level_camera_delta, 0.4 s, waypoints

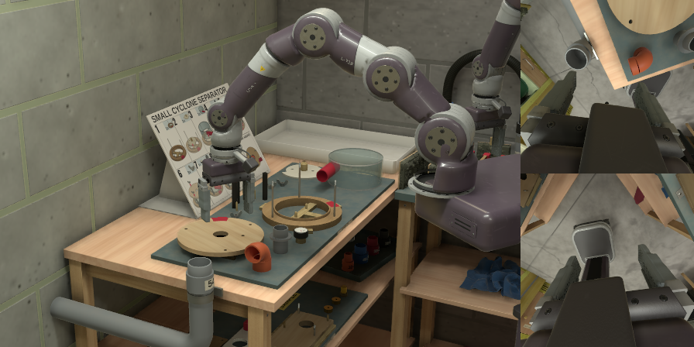R 559 659 1992, 0 100 0, 89 0 46, 94. L -74 696 1700, 0 100 0, 89 0 46, 94. Base. Camera 876, 0 34 94, 100 0 0

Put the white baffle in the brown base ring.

R500501502500500500500 L500501502500500500500 B568488583
